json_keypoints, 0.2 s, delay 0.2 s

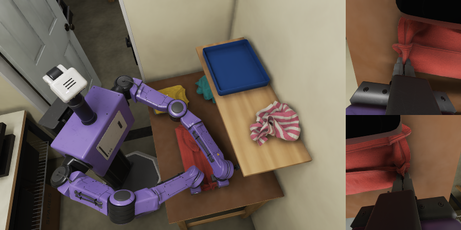R 527 -27 18, 0 0 -100, 57 -82 0, 7. L 637 48 17, 1 0 -100, -57 82 -1, 8. Base. Camera 633 -303 1223, -26 46 -85, 92 38 -8
{"right": {"points": [526.5, -28.1, 138.1, 519.0, -16.4, 18.1, 534.3, -38.6, 18.0]}, "left": {"points": [635.7, 48.6, 137.3, 628.9, 59.4, 17.2, 644.5, 36.7, 17.5]}, "base": [0.0, 0.0, 0.000]}

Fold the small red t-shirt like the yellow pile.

{"right": {"points": [515.6, -24.1, 175.5, 513.7, -8.4, 55.8, 529.3, -31.1, 55.7]}, "left": {"points": [625.2, 53.4, 172.6, 623.7, 68.6, 52.8, 638.6, 46.6, 52.8]}}
